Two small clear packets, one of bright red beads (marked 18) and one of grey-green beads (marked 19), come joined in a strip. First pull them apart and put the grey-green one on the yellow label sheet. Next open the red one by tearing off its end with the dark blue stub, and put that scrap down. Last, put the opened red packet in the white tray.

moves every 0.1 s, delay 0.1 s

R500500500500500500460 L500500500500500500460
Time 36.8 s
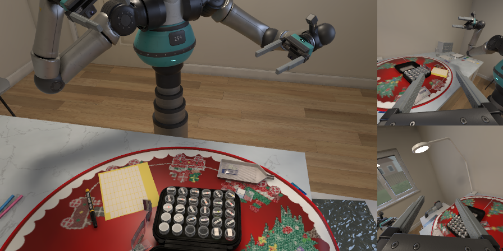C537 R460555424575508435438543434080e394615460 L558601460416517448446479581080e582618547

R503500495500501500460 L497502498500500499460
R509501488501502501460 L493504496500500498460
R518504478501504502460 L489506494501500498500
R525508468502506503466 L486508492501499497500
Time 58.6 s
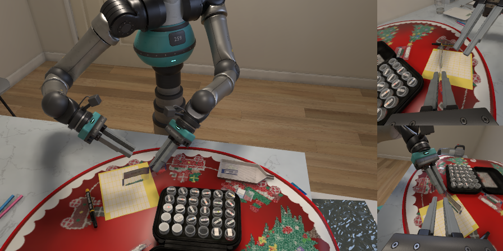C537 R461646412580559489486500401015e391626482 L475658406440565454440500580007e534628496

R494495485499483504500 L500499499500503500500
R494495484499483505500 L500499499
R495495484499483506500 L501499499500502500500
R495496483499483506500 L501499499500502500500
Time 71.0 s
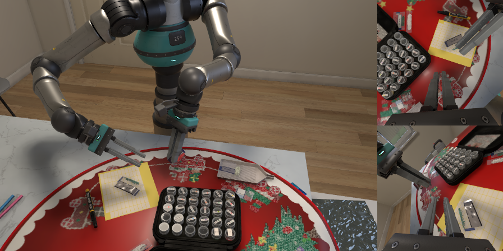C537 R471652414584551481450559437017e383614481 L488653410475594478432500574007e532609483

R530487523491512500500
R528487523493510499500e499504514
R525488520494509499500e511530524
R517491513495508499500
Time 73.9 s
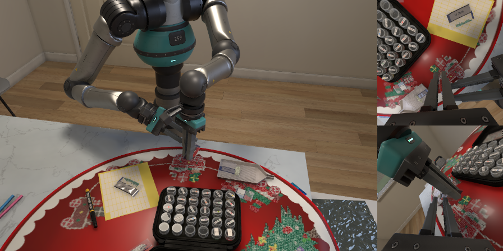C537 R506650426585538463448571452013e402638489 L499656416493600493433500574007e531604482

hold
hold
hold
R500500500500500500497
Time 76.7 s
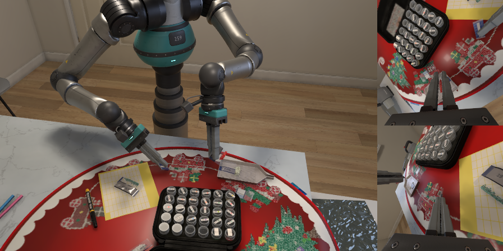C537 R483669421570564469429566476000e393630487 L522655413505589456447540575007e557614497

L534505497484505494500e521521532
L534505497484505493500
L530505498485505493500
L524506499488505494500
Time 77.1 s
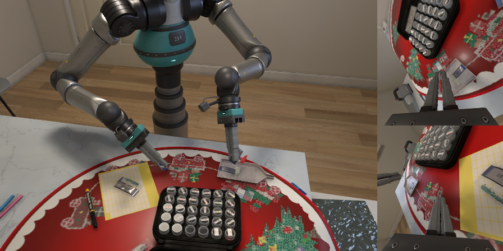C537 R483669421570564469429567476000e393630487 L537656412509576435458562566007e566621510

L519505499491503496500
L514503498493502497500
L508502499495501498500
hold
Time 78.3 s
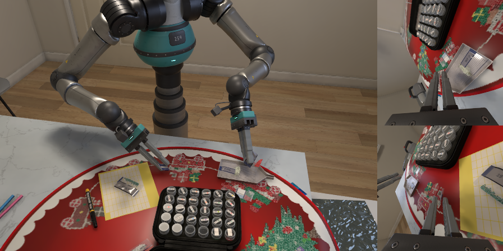C537 R483669421570564469429566476013e393630487 L544658412510565425465573559007e569623517

R496495502 L500502500498501502500
R491491504 L501505501494500504500e498511512
R486487506 L500508501490500506500e493521521
R483485507 L500511502488500508500e488526525
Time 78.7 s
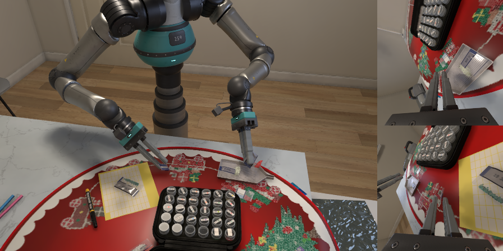C537 R481667422570564469429566476013e391628488 L545659412508563422463574556007e569625519

R486488506 L501514502489500507500e486525524
R492493504 L500516502492500505500e485522518
R497497501 L499515501e486516511
R499499500 L500511500
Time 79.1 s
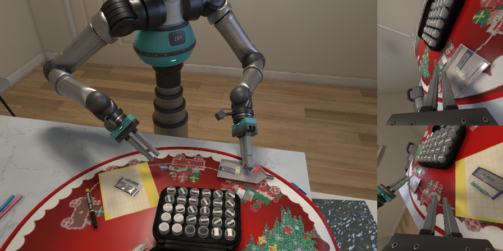C537 R475662424570564469429566476013e386623491 L545666413502550414455578544007e562637529

L500505499499500500500
hold
L500500500
hold
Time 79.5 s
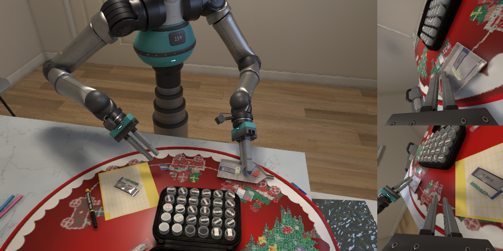C537 R475662424570564469429566476013e386623491 L545668413502549413455578543007e561638530

hold
L500500500500500500508
hold
hold
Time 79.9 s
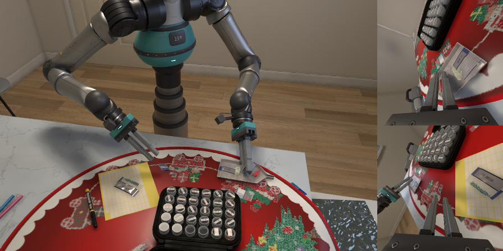C537 R475662424570564469429566476013e386623491 L545668413502549413455578543009e561638530

hold
R499497501 L500499502
R497489502 L500497505
R494480503 L500496509
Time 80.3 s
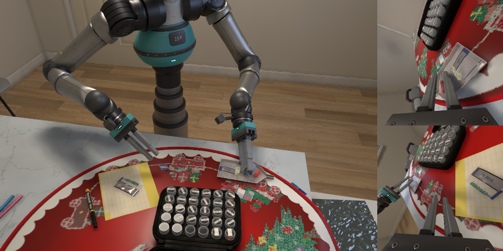C537 R475661424570564469429566476013e386623492 L545668413502549413455578543015e561638530

R492471504 L499494511
R491469504 L500493512
R493476503 L500493512
R497486501 L500494512e500503511
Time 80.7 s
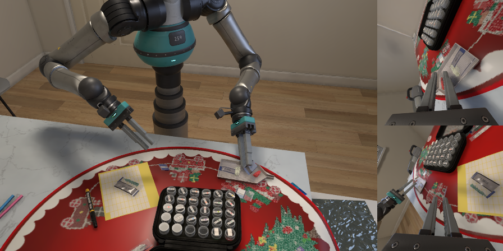C537 R471649426570564469429566476013e383619493 L544665418502549413455578543015e563638535

R499494500 L500495510e497505510
L500496507e497504507
L500498503
hold
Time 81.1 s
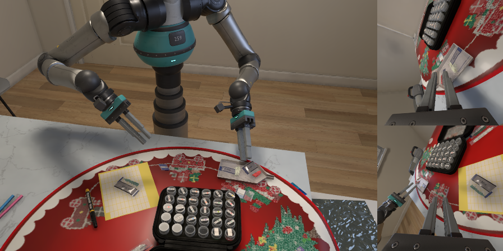C537 R471647426570564469429566476013e383618493 L544663422502549413455578543015e562639538

hold
hold
R500500500500500500540 L500495502500500500540
R500500500500500500540 L500488504500500500540
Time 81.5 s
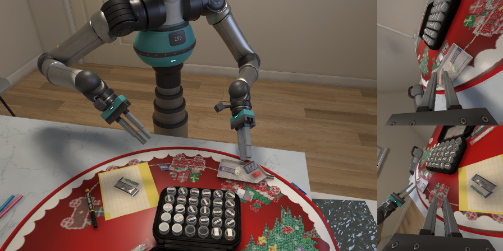C537 R471647426570564469429566476013e383618493 L544663422502549413455578543015e562639538

R500500500500500500540 L500478507500500500540
R500500500500500500540 L500472509500500500540
R500500500500500500540 L500472509500500500540
R500500500500500500536 L500475508500500500535e510492500
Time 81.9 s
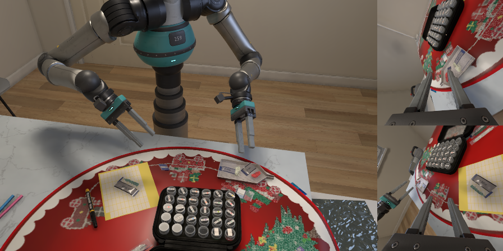C537 R471647426570564469429566476048e383618493 L544653425502549413455578543049e565637539

L500482505e508493499
L500490503
L500495501
hold
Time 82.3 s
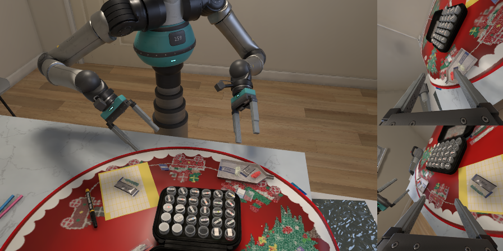C537 R471647426570564469429566476079e383618493 L544646427502549413455578543080e568635539

hold
hold
hold
hold
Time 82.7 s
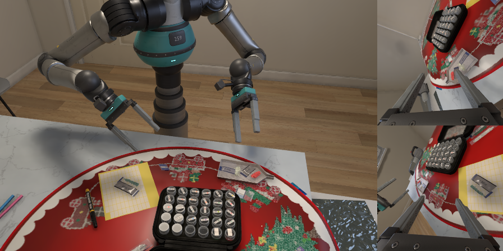C537 R471647426570564469429566476079e383618493 L544646427502549413455578543080e568635539

hold
hold
hold
hold
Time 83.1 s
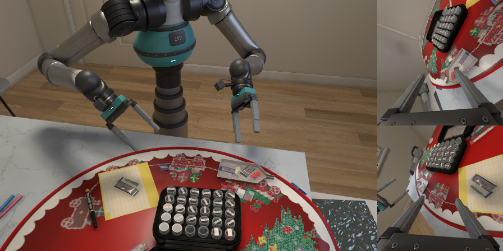C537 R471647426570564469429566476079e383618493 L544646427502549413455578543080e568635539

hold
hold
hold
hold
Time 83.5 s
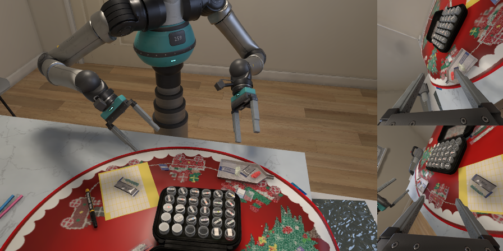C537 R471647426570564469429566476079e383618493 L544646427502549413455578543080e568635539

hold
hold
hold
hold
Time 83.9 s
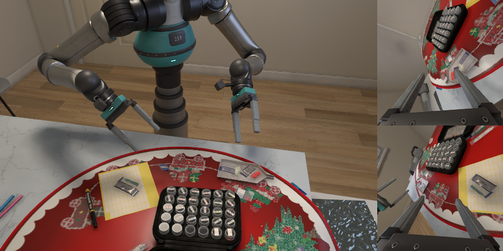C537 R471647426570564469429566476079e383618493 L544646427502549413455578543080e568635539

hold
hold
hold
